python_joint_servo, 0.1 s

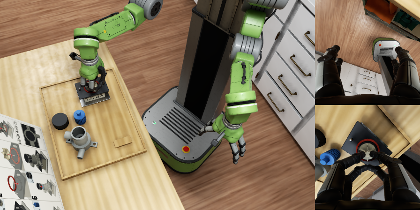R joints -4 -19 67 57 131 133 -60, 481 -171 95, 0 0 -100, -97 -25 0, 7, tips 18 -11 145, 18 12 146, -18 5 142, -18 -5 142. L joints 27 -39 77 76 64 -152 127, 365 342 147, 0 0 -100, 0 -100 0, 126, tips 18 74 147, 18 -74 147, -18 -74 147, -18 74 147. Torso joints 799. Base. Camera 889 462 1114, -42 -33 -84, -68 73 5
right.servo_j([-0.067, -0.325, 1.170, 0.991, 2.288, 2.319, -1.039])
right.gripper.move(0.007)
right.move_thumb(0.018, -0.011, 0.145)
right.move_index(0.018, 0.012, 0.146)
right.move_middle(-0.018, 0.005, 0.142)
right.move_ring(-0.018, -0.005, 0.142)
left.servo_j([0.470, -0.688, 1.353, 1.334, 1.111, -2.658, 2.212])
left.gripper.move(0.126)
left.move_thumb(0.018, 0.074, 0.147)
left.move_index(0.018, -0.074, 0.147)
left.move_middle(-0.018, -0.074, 0.147)
left.move_ring(-0.018, 0.074, 0.147)
torso.move(0.799)
base.move(0.000, 0.000, 0.000)

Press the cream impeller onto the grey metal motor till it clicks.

right.servo_j([-0.067, -0.322, 1.151, 0.996, 2.302, 2.300, -1.026])
right.gripper.move(0.000)
right.move_thumb(0.018, 0.012, 0.133)
right.move_index(0.018, -0.023, 0.124)
right.move_middle(-0.018, -0.021, 0.126)
right.move_ring(-0.018, 0.021, 0.126)
left.servo_j([0.469, -0.686, 1.352, 1.331, 1.111, -2.658, 2.213])
